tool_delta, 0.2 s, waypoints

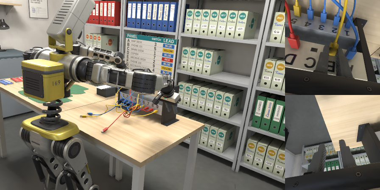R 193 462 1238, 32 87 38, -76 0 65, 29. L -81 445 1647, 27 91 32, -76 0 65, 15. Base. Camera 647, 2 30 95, 100 -7 0

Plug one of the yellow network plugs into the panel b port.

R500500500 L500501500500500500485 B500500500
